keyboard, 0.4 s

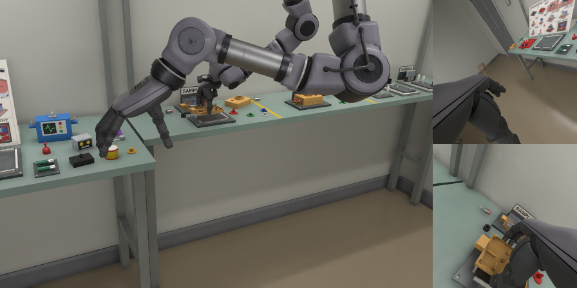R -31 529 1509, 0 100 0, -43 0 90, 67, tips 15 6 124, 24 87 125, 5 88 125, -12 42 56, -28 40 51. L -142 314 681, 0 100 0, 99 0 17, 96, tips 15 12 123, 26 -105 124, 5 -106 125, -16 -106 122, -40 -102 103. Base. Camera 587, 1 41 91, 100 -3 0

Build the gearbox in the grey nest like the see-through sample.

R> d14 f7 w1 x15
